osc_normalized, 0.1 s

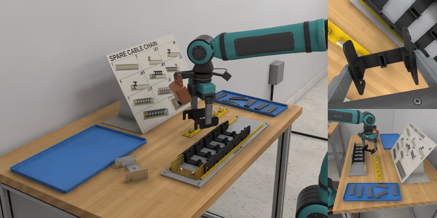R 415 198 938, 0 1 -100, -94 34 0, 93. Camera -521 1189 1504, 70 -61 -37, -67 -75 -2

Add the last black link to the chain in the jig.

[-0.059, -0.139, 0.001, 0.002, -0.001, 0.172, -0.51]
